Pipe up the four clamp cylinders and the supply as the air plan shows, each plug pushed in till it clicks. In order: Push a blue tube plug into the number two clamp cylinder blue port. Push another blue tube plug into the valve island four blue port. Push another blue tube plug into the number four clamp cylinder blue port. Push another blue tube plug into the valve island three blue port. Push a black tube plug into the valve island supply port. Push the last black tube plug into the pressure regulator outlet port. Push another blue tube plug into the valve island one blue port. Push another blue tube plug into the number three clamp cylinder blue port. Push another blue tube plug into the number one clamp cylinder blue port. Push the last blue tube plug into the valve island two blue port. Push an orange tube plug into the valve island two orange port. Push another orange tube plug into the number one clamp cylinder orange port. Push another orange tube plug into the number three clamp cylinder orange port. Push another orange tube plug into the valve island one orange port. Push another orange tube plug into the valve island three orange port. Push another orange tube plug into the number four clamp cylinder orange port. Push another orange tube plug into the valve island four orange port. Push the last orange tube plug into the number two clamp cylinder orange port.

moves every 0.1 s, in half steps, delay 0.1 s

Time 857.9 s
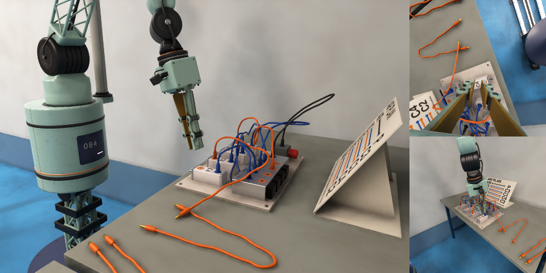C516 R492567458521597488449522583020e442373488

R503486434475498532500
R501490438477498532500
R499496440477498534500
R499498440477500534500
R499500440479500534500
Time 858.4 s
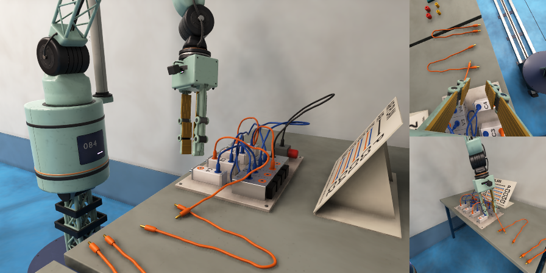C516 R492565441494595471440520578050e450377491

R497502440481502536500
R499504440481504536500
R501508440483506536500
R497516440483506536500
R497530442487506536500
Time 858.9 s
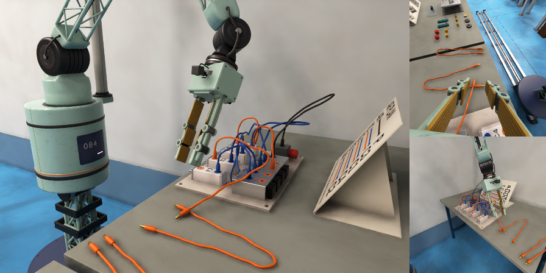C516 R491566425464585460438510578050e466390487

R499552458491506530500
R501570474492504522500
R502568488494500514500
R502550496498498508500
R500528500
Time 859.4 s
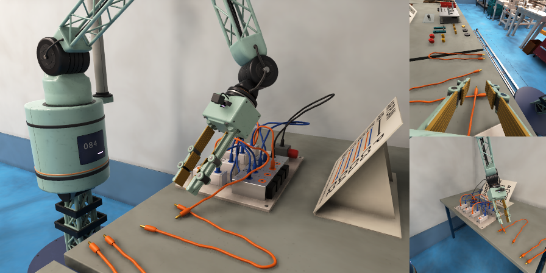C516 R491580417446573459440500580050e483414478

R502514500
hold
hold
hold
hold
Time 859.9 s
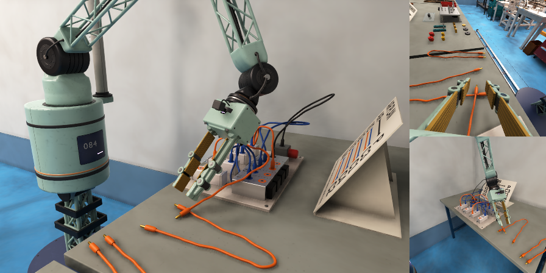C516 R491583417446573459440500580050e486417477

hold
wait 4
R488516490498502502468
R478532482496504504500
R484540484
R494534496
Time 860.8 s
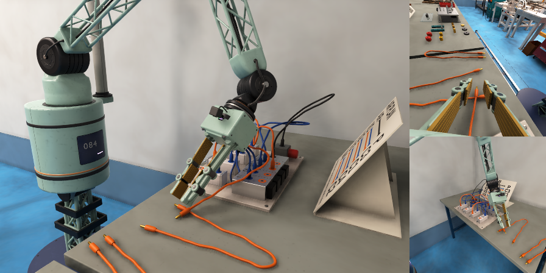C516 R488587414444572459441500581030e487420475

R500528502
R502526500
R500520500500500500500
R500516500
R500512500
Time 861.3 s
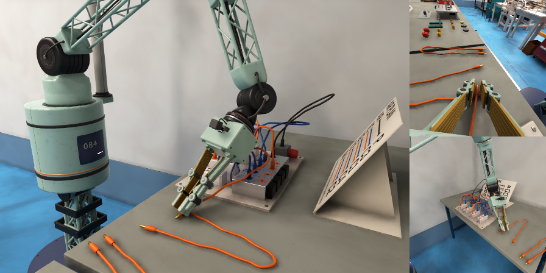C516 R488595414443571459441500581018e491428473

hold
R504502494
R508500488
R510500488
R512498490
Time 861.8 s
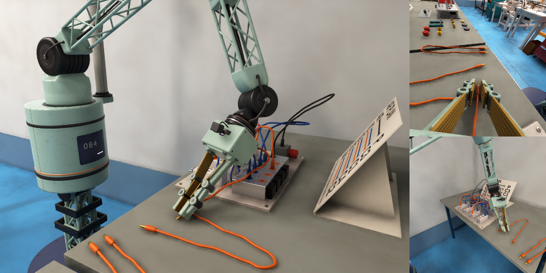C516 R489595412443571459441500581018e491429472

R514496498
R514496506
R514496510
R510498508
R504500504
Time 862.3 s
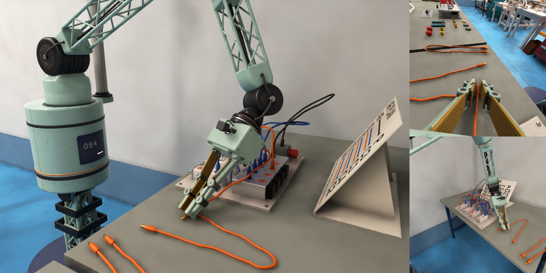C516 R493594413443571459441500581018e492429473

R502500502
R500500500500500500482
hold
hold
hold
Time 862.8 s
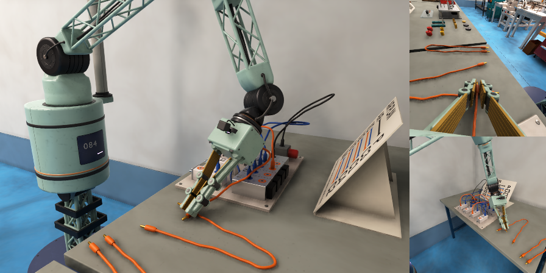C516 R493594413443571458441500581012e492429474

hold
hold
R500500500500500500514
R500500500500500500509
hold
hold
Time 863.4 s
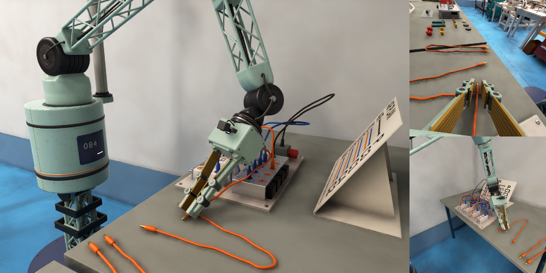C516 R493594413443571459441500581026e492429473

R502498502
R506498506
R510498506
R508498506
R506498504
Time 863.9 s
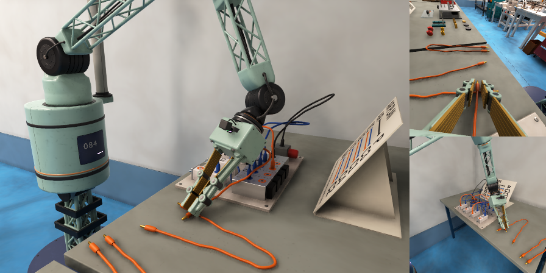C516 R494594415443571459441500581021e493429475

hold
hold
R498502500500500500480
hold
R500500500
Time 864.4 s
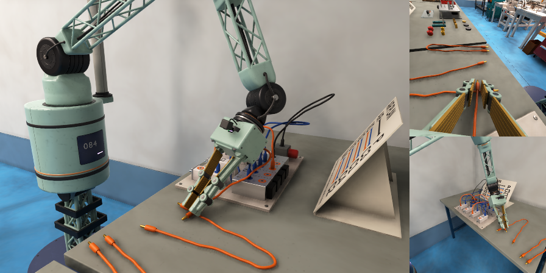C516 R494594415443571459441500581020e493429475

hold
hold
hold
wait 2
R502482500
R508460502
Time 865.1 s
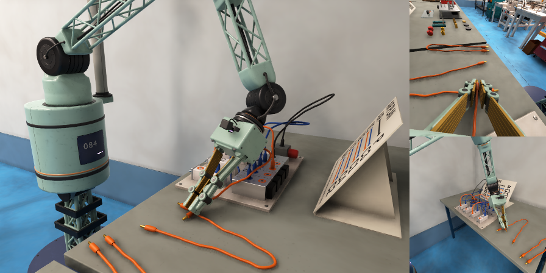C516 R495594415443571459441500581011e493429475

R528436505
R552424509502498500500
R572428513510492500500
R582442510518486498500
R578454508524480498500
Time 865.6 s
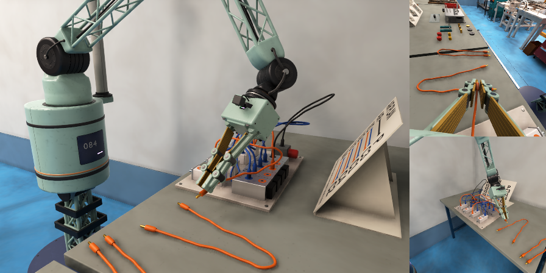C516 R507576417446574459437497578011e488418482

R568460509528476495500
R564464507528474491500
R564464505530474491500
R566464505530474491500
R564466505530476491500
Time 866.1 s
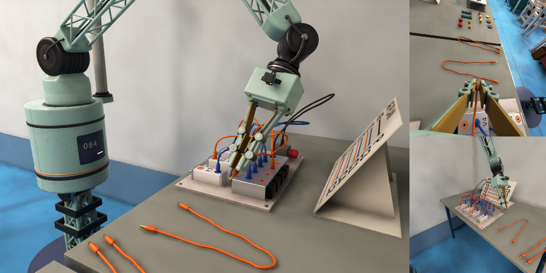C516 R526565419457585469421482559011e484412482

R562466505530476491500
R564466505530474491500
R564468505530474491500
R566472507530476491500
R564478509530476493500
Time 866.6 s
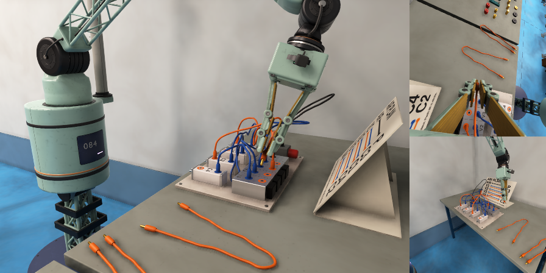C516 R541556421467593482410475535011e482411480

R564482513532474493500
R562492519532474491500
R562504525530476491500
R561510531530476491500
R557514537530476491500
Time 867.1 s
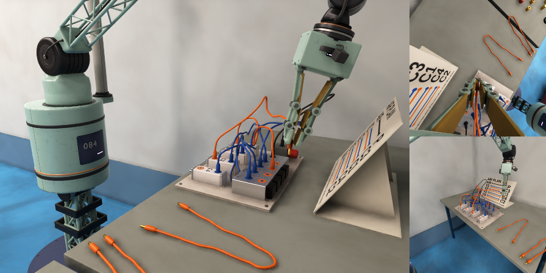C516 R560552426474597502403474503011e488422474

R545516541532476491500
R533520545532476491500
R517520552532476491500
R503520558532476493500
R493520562532476493500
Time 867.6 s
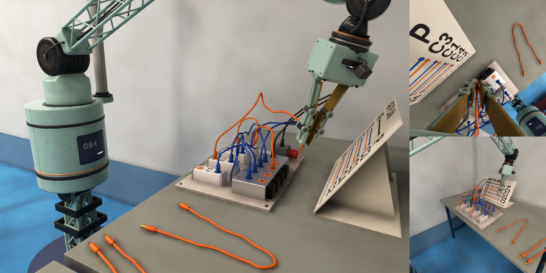C516 R569556437477595520404482477011e492431472

R485522566532476493500
R479524572534476495500
R479528574532476495500
R479542570524482498500
R479550562516490498500
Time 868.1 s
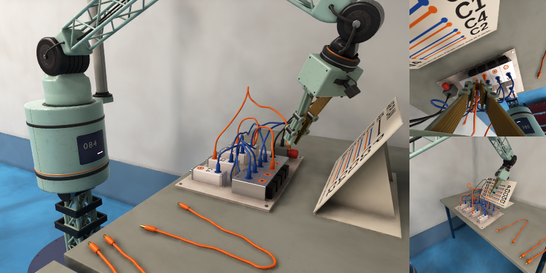C516 R565562455475589539412496452011e493433471

R485550542
R490542522504498500500
R494528510502500500500
R498514504
hold
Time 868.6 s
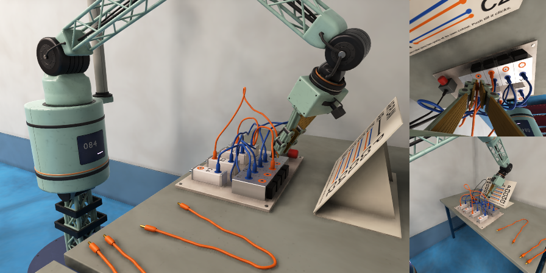C516 R562573466473585544415501448011e496436473

R500500500
hold
hold
hold
hold
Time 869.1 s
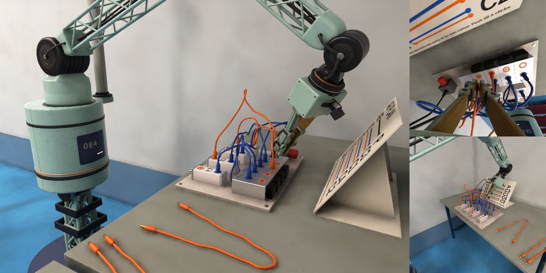C516 R562573466474586544415501448011e496436473

hold
hold
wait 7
R498512498
R498522496
R498530498
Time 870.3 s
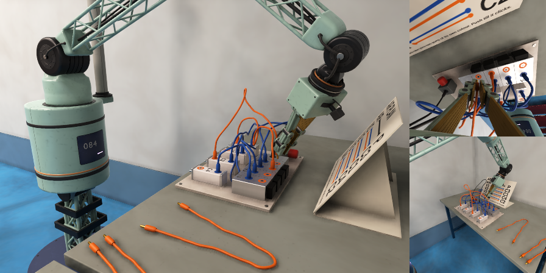C516 R562574466474586544415501448011e496437473

R500526500
R500516500
hold
hold
hold
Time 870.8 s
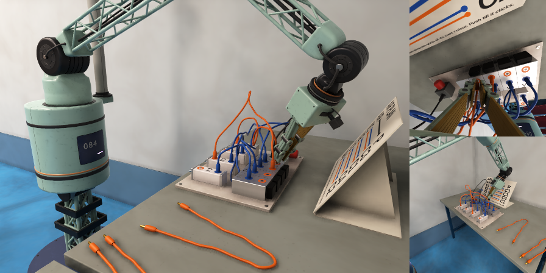C516 R561579465473585545415501448011e497440472

R502512500
R504518502
R504522502
R502526502
hold
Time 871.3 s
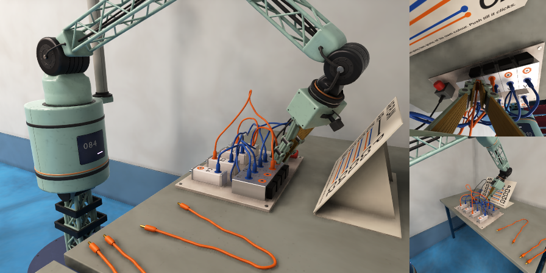C516 R562581465473585545415500448011e498443471

R500514502
hold
hold
R500506502498500498515
R500500502498500498509
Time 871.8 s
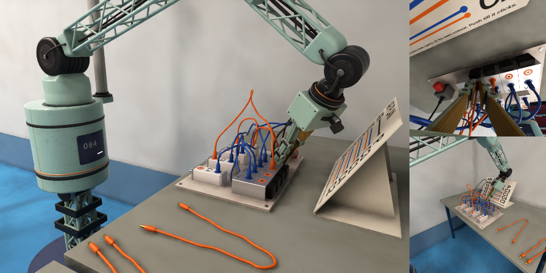C516 R562582465473585545415501448011e498443471

hold
hold
R500498500
R500498500
hold
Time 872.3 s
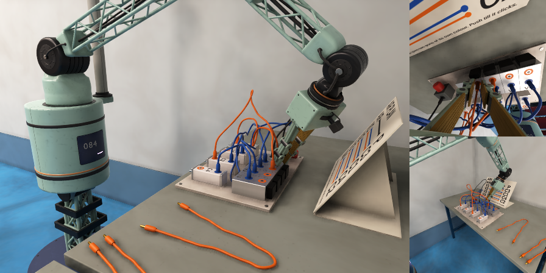C516 R562582466474585545415501448020e498442472

hold
hold
R504484492
R510464482
R519438468
R523422458
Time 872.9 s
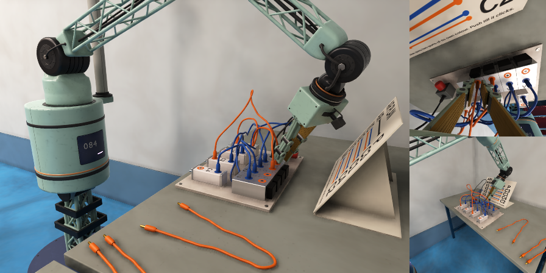C516 R563576463474586544415501448020e496440471

R515420454496506504500
R499434456492512508500
R479462462486518514500
R461490469482522518500
R451504473480524520500
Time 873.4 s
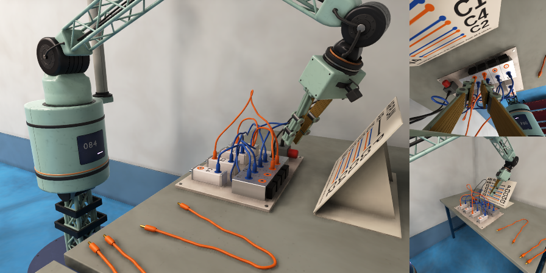C516 R563560451473587540410491457020e492434469

R451504473478526520500
R453500473476526520500
R451502473476524520500
R451504473478524520500
R453502473478526520500
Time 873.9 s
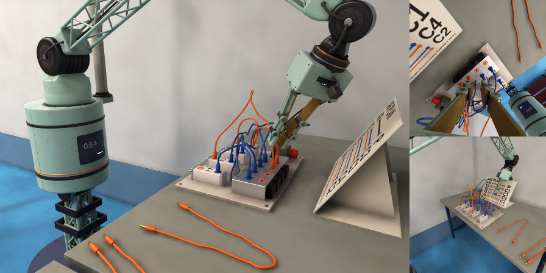C516 R550561444466589531406470484020e489428469

R453502473478526520500
R453502473478524522500
R453504473478524522500
R453504473476524520500
R453504473476524520500
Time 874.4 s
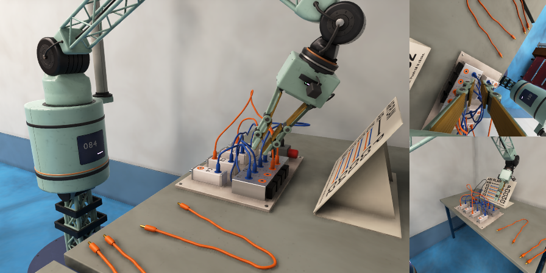C516 R539562437458587524412454512020e487426468

R453504473478526520500
R453506473478526522500
R451504473478524522500
R455504473478524520500
R453504471478524520500
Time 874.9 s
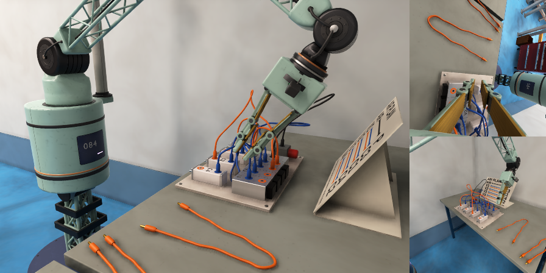C516 R526563430448583519428445542020e486427465

R453506473480524520500
R455506473480524520500
R455504471478526520500
R453504471478526520500
R453506471478524520500
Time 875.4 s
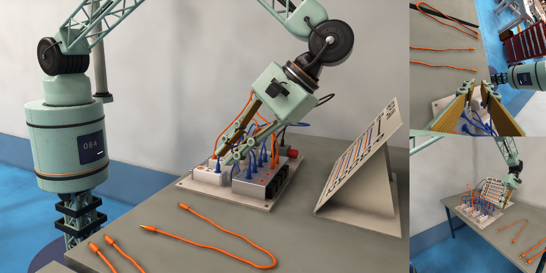C516 R513564421438576517454446571020e485431459

R453506471478524520530
R455506473480524520500
R453504471480526520500
R455504471480526520500
R453506471480524520500
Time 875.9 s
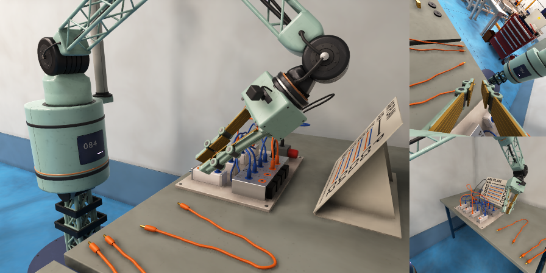C516 R501565414430569520480455587031e483436453

R453506471480524522500
R455504471478524520500
R455506469478524520500
R451506471480526520500
R453508469480526520500
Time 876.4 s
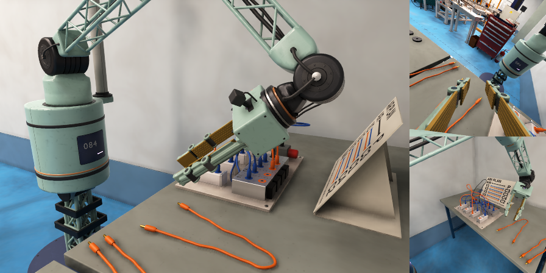C516 R489566406424560525509472596050e481443444

R451506469480524520500
R453512469480524520500
R455520471480524518500
R466546479484518514500
R478568486490510510500
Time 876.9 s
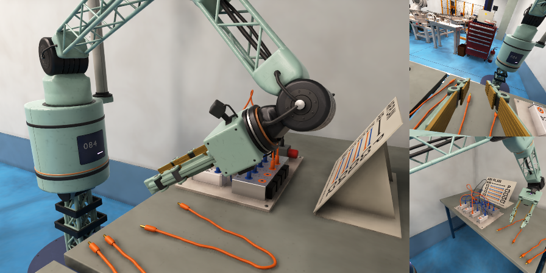C516 R475570397422552534538496592050e475454431

R490566494496504506500
R496550498
R500528500
R502512500
R500502502
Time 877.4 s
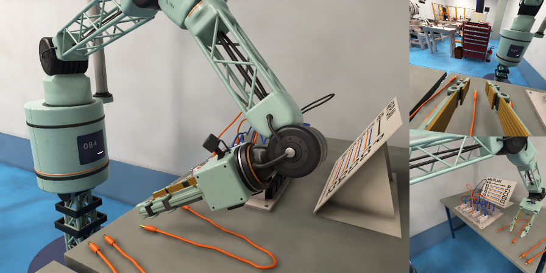C516 R473583395421550536541500591050e476464428

hold
hold
hold
hold
R500520500500496500472
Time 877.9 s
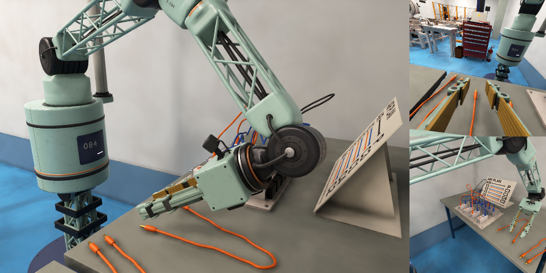C516 R473584396421550535541500591050e476464429

R498540502500494500500
R498546502
R498540500
R500532500
R500526500
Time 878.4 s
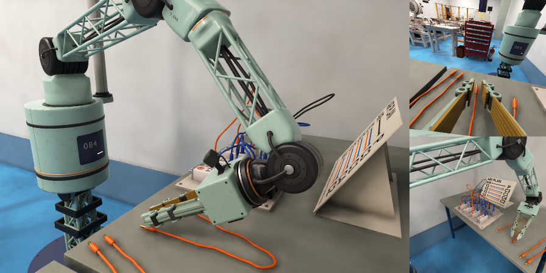C516 R473592396420550533539500592022e478470428

R500516500
hold
R500502500
R502500500498500500478
hold
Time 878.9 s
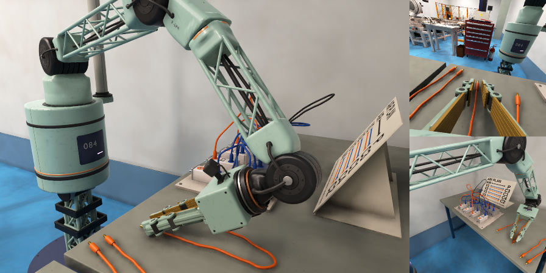C516 R473596396420550533538500592022e479473428

hold
hold
hold
hold
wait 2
R500482500
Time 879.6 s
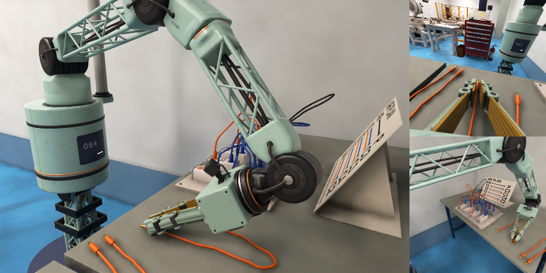C516 R473596396420550533539501592011e479473428

R506460502
R520432510502496496500
R534416515506494494500
R542422519512486488500
R542442521518480482500
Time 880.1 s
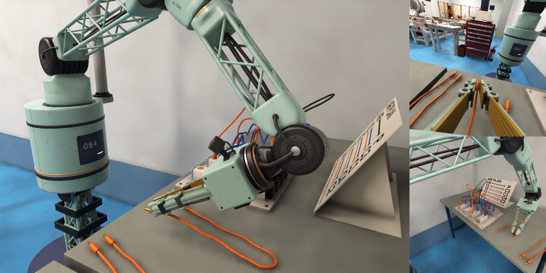C516 R477583398421552531536498593011e479462432

R538460521520476480500
R532466517520476478500
R530468515520478478500
R530468515518478476500
R530470513518476476500
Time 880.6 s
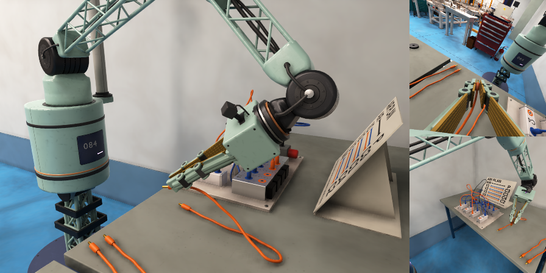C516 R487571403425562524512477597011e480445442

R530468513518476476500
R530470513520476476500
R530472515520478476500
R532476513520478476500
R532478513520476476500
